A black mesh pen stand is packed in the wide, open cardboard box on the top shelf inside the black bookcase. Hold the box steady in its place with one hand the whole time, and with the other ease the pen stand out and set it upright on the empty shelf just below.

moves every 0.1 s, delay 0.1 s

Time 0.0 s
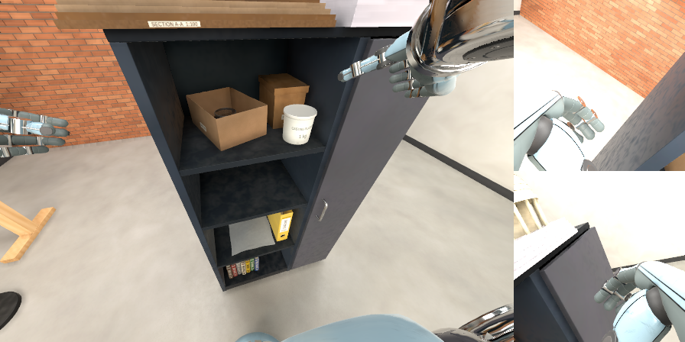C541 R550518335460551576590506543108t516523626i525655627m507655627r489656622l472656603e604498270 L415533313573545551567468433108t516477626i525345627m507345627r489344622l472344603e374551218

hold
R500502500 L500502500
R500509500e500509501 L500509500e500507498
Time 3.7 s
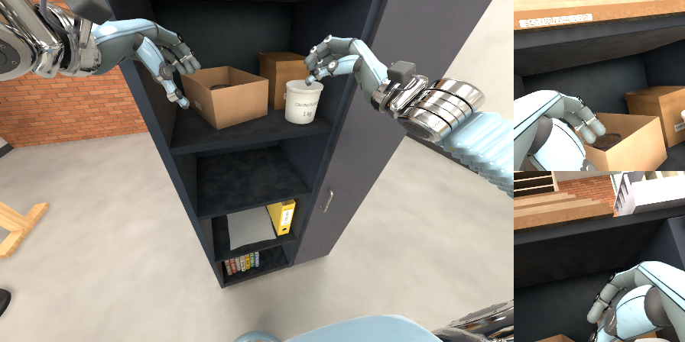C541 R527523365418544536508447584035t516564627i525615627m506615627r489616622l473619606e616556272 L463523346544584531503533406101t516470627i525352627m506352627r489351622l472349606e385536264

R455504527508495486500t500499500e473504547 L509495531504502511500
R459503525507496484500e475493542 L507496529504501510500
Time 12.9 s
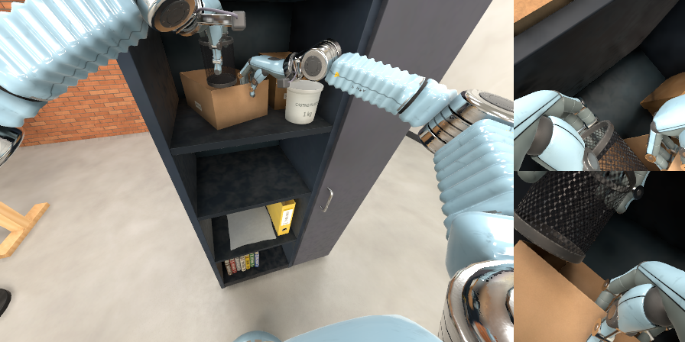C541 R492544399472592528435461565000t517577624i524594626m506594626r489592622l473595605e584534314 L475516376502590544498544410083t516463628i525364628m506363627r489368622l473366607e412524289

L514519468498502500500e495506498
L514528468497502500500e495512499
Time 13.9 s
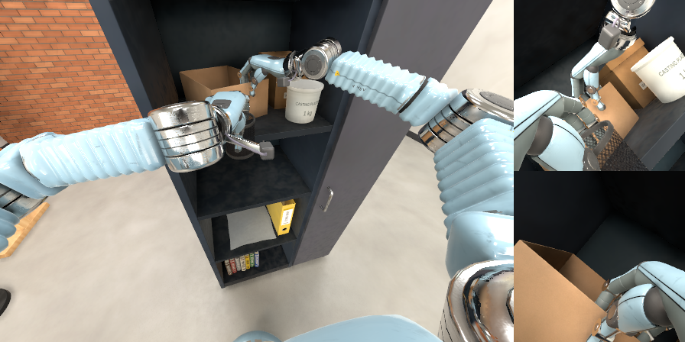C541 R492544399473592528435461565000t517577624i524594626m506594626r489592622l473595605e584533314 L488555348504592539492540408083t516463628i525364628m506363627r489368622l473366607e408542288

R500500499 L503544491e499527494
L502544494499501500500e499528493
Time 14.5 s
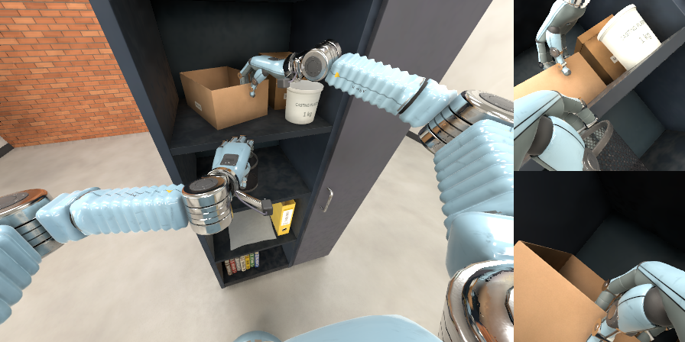C541 R492544399472592527435461565000t517577624i524594626m506594626r489592622l473595605e584534314 L489583345504592538490538408083t516463628i525364628m506363627r488368623l473366607e408560284

L496535511e501517493
L494533516500499500500e501516493
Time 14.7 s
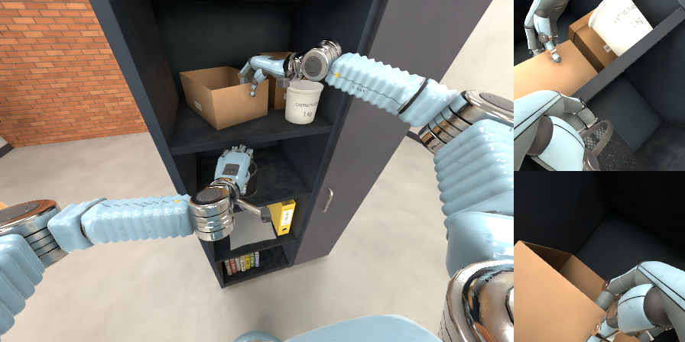C541 R492544399472592527435461565000t517577624i524594626m506594626r489592622l473595605e584534314 L489592347503593537491538408083t516463627i525364628m506363627r488368623l473366607e408565282

L492532521500498500500e502514495
L489532528500497499500e503511497
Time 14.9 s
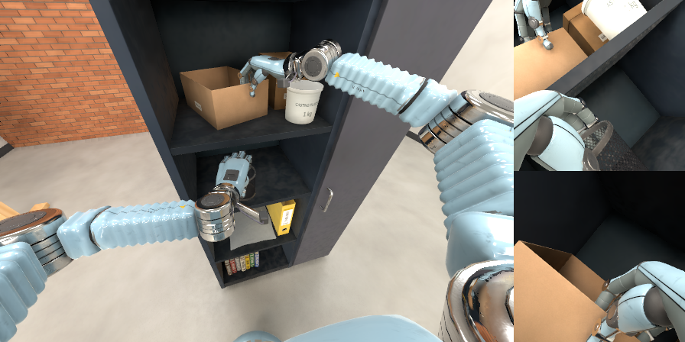C541 R492544399472592527435461565000t517577624i524594626m506594626r489592622l473595605e584534314 L487599351503593537492537408083t516463627i525364628m506363627r488368623l473366607e408568281

L486532534500497499500e505510498
L483531538500497500500e507509499
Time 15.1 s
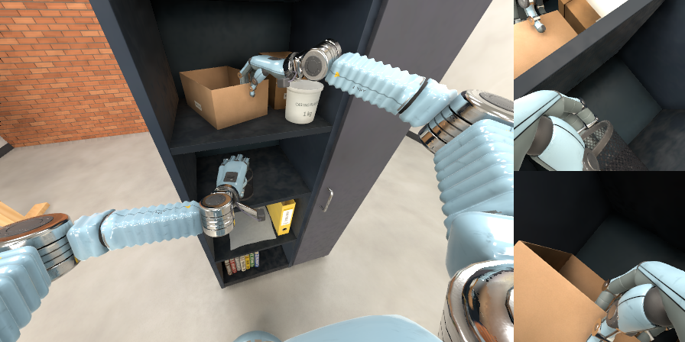C541 R492544399472592528435461565000t517577624i524594626m506594626r489592622l473595605e584534314 L485606358502593537494537407083t516463627i525364628m506363627r488368623l473366607e409571280

L481531539499497500500e509508501
L480531539499497499500e511508503
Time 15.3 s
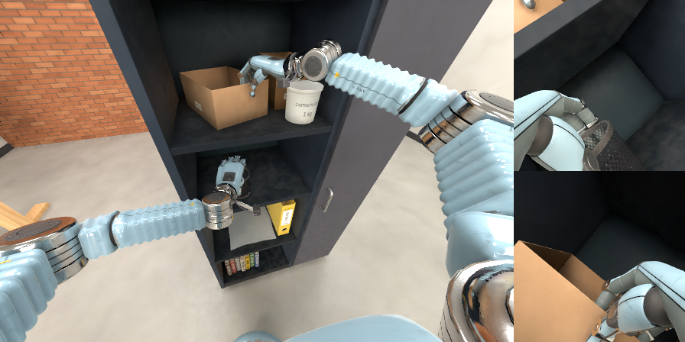C541 R492544399472592528435461565000t517577624i524594626m506594626r489592622l473595605e584534314 L481614367501593537496537407083t516463627i525364628m506363627r488368623l473366607e410573280

L480531537499497499500e513508504
L482531530499497499500e514509503
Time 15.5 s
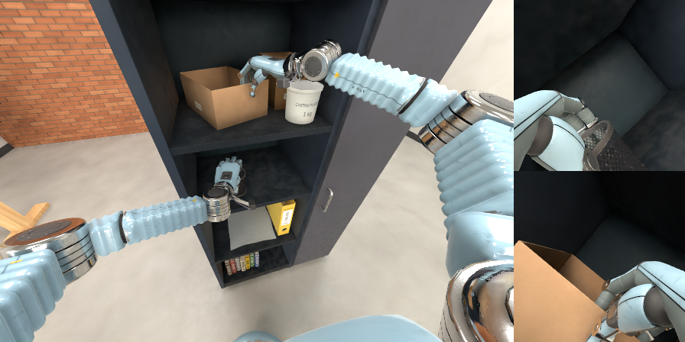C541 R492544399472592528435461565000t517577624i524594626m506594626r489592622l473595605e584534314 L476621375501594535498535406083t516463627i525364628m506363627r488368623l473366607e413575281

L485531522499498500500e515511502
L489527514e513511500
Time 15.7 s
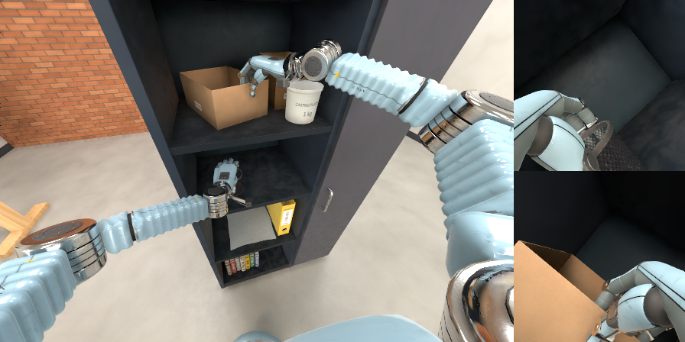C541 R492544399472592528435461565000t517577624i524594626m506594626r489592622l473595605e584534314 L473629381501594534500534406083t516463627i525364628m506363627r488368623l473366607e416577281

L493521507500499500500e510510499
L496514502e506508498
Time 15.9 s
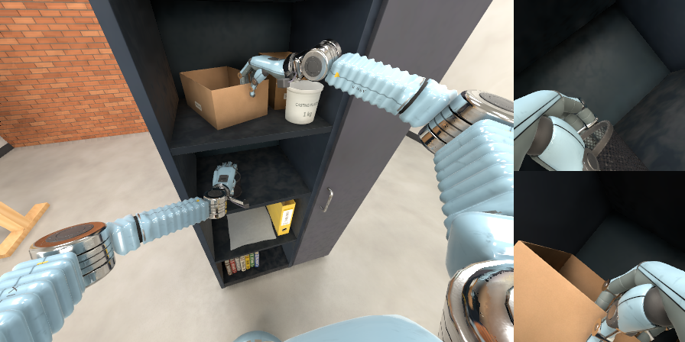C541 R492544399472592528435461565000t517577624i524594626m506594626r489592622l473595605e584534314 L471635384500594534500534406081t516463628i525366628m506364627r488368623l473366607e419579282

L498511500e504507498
Le503504499
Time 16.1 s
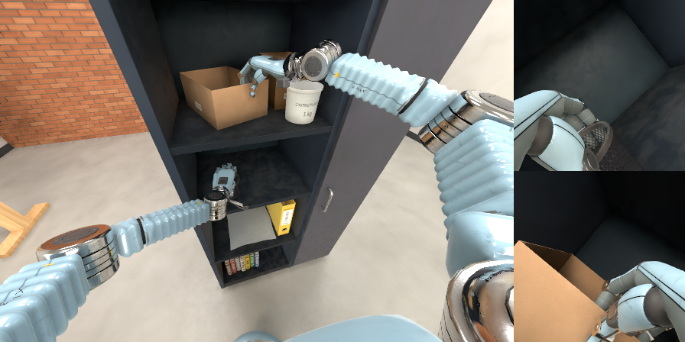C541 R492544399472592527435461565000t517577624i524594626m506594626r489592622l473595605e584534314 L470638384500594534500534406080t516462628i525367628m506364627r488368623l473366607e420581281

L500501500
L500499499
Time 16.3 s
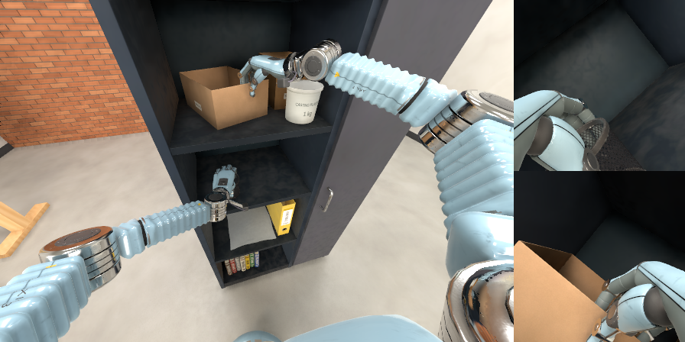C541 R492544399472592527435461565000t517577624i524594626m506594626r489592622l473595605e584534314 L470639384500594534500534406080t516462628i525367628m506364627r488368623l473366607e421582281

hold
hold
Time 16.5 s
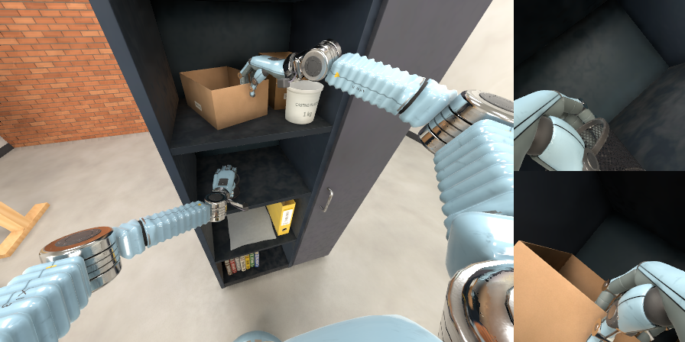C541 R492544399472592527435461565000t517577624i524594626m506594626r489592622l473595605e584534314 L470639384500594534500534406080t516462628i525367628m506364627r488368623l473366607e421582281

L499501503497500499500t500495501i499503500m500503501r501502500
L498501505493500498500t500498500i500501500m500501500r500501500
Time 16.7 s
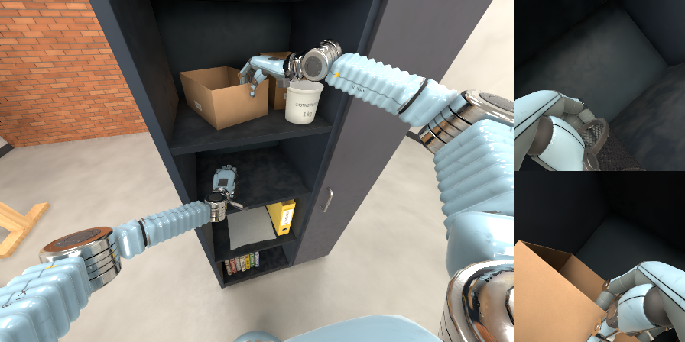C541 R492544399472592527435461565000t517577624i524594626m506594626r489592622l473595605e584534314 L470639384500594533501533406080t516462628i525367628m506364627r488368623l473366607e421582281

L498501506492500497500t500501501i500499500m500499500r500499500l500499500
L498501505493500498500t500502501i500497500m500497500r500497500l500496500
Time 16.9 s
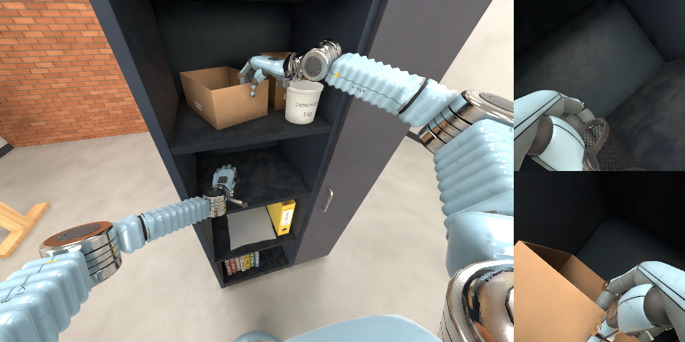C541 R492544399472592528435461565000t517577624i524594626m506594626r489592622l473595605e584534314 L469639385502596527501527404081t516462628i525367628m506363627r488367623l473366607e421580282

L499500503496500499500t500505500i500495500m500495500r500495500l500494500
Lt500512498i500486500m500489500r500484500l499483498
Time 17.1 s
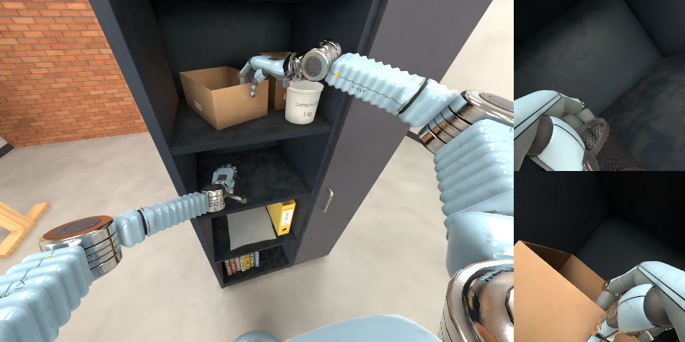C541 R492544399472592527435461565000t517577624i524594626m506594626r489592622l473595605e584534314 L469640386504597523501523403084t516463629i525365628m506361627r488365623l473363607e422577284

Li500488500m500492500r501487499l500488500
Lt500503498i500493499l500493499
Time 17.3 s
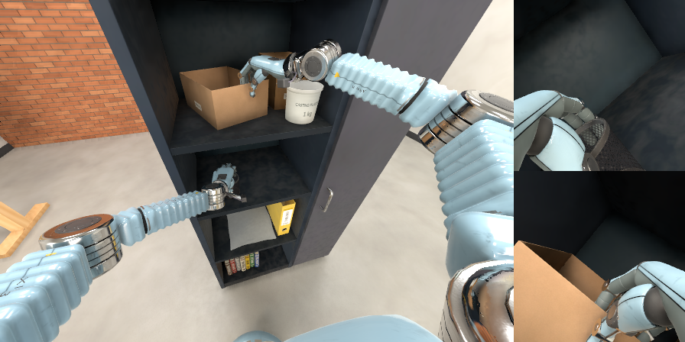C541 R492544399472592527435461565000t517577624i524594626m506594626r489592622l473595605e584534314 L469640386504597522502522403099t516471628i525356628m506354628r488355623l472351606e422577284

L500500499l501500501
Lt500497500
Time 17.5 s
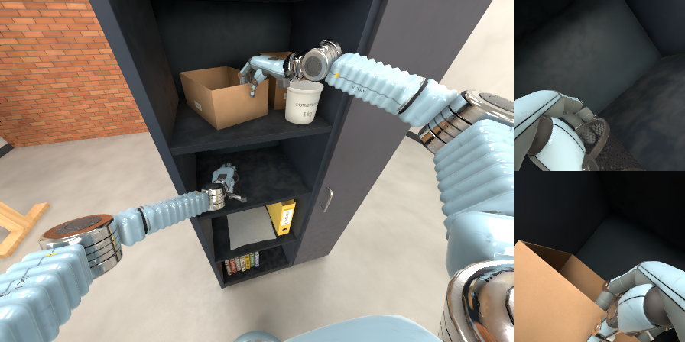C541 R492544399472592527435461565000t517577624i524594626m506594626r489592622l473595605e584534314 L469640386504597522502522403104t516473627i525353628m506353627r489352622l472349606e422577284

Rt501510498i499496498 L500499499
Rt500501502i500499499 L500495499501500500500t500500499
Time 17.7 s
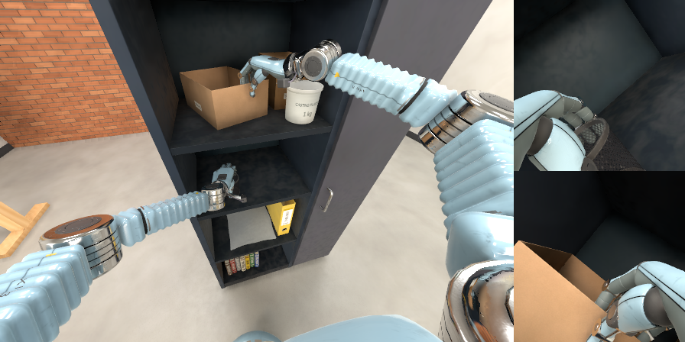C541 R492544399472592527435461565000t517577624i524594626m506594626r489592622l473595605e584534314 L469640386504597522502522403101t516470627i525352627m506353627r489351622l473349606e422577284

Rt500498500i500501500m500501500r500501500l500501500 L500490499503499500500
Rt500496500i500502500m500504500r500503500l500503500 L500485499504499501500e495496500
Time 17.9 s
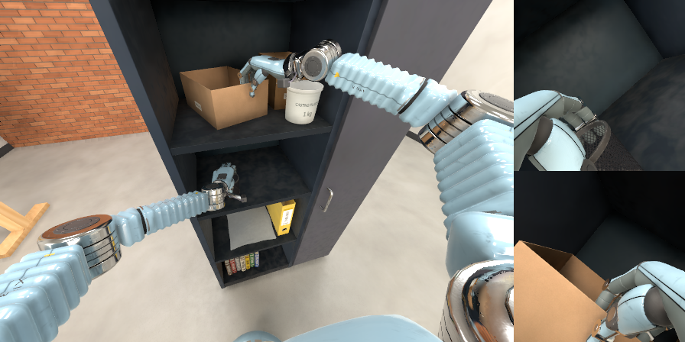C541 R492544399472592527435461565001t517577625i525595626m506594626r489592623l473595605e584534314 L469638386504597524502524403101t516470627i525352627m506353627r489351622l473349606e421577284

R500498499t500495500i500504500m500506500r500506500l500504500 L500482498504500501500e493494500
R500495499500501499500t500484502i502521500m500517500r500520500l498521501 L501479495505500501500e491496498
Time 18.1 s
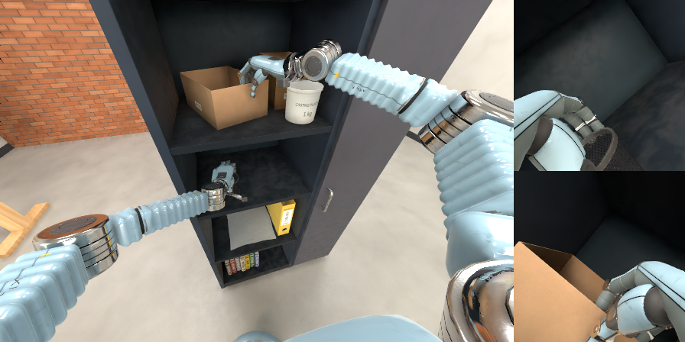C541 R492544399472592527435461565005t516575625i524596627m506596626r489594623l473597605e584534314 L469634386503596527502527404101t516470627i525352627m506353627r489351622l473349606e420576284

R500491499500502499500i500519501m500517501r500517500l499519501 L502478491506499501500e490498496
R499485499500503499500t500491502i500512501r500513500l501514500 L504476485506499501500
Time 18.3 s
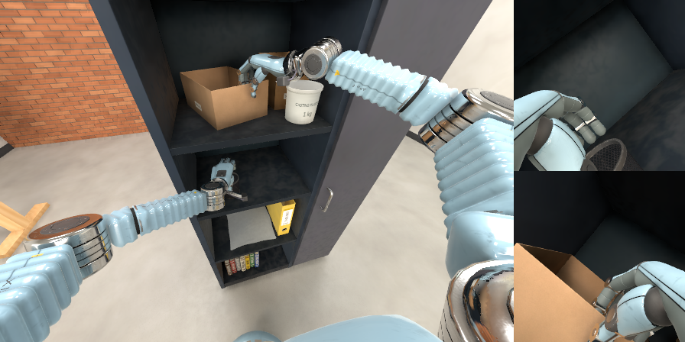C541 R492543399473592528436461566024t517567626i526609627m506607626r489606623l472610607e584533314 L469630385502595531502531405101t516470627i525352627m506353627r489351622l473349606e418575283

R500480498500503499500t500499500i499503500r500507500l501505499 L507474479505500501500
R501475493499504499500m500502500 L509474472505500501500
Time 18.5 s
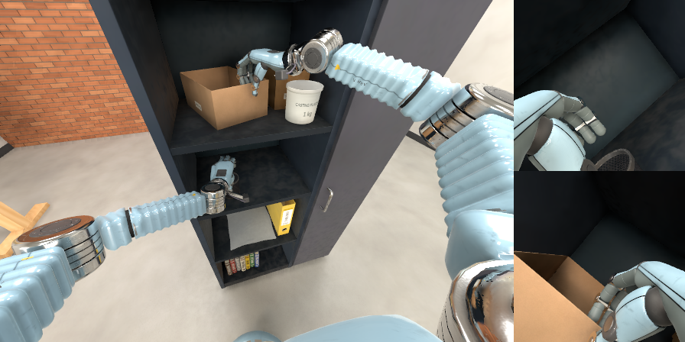C541 R492539399474592528437462567035t517563629i525615628m506614627r489613623l473617606e584532315 L471624381501594535503535406101t516470627i525352627m506353627r489351622l473349606e416575282

R503472486499505498500t500504498 L510476467505500501500e486499492
R505473472499505498500t500501499 L510480466503501501500
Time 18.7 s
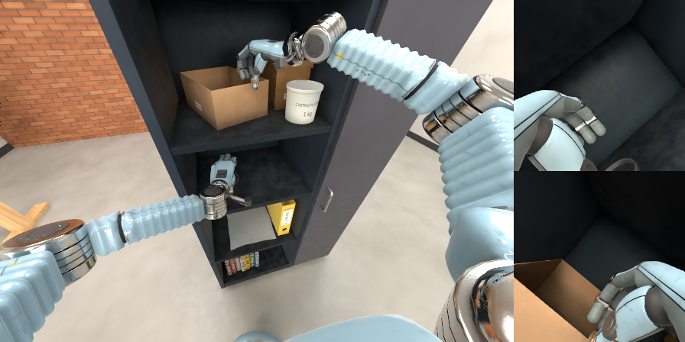C541 R492534397476593528439463570036t517562628i525615627m506615627r489616623l473618606e583529314 L473618375500592539503539408101t516470627i525352627m506353627r489351622l473349606e413575280

R508479461499504498500 L509484469502501501500
R509487459498502498500 L507488475
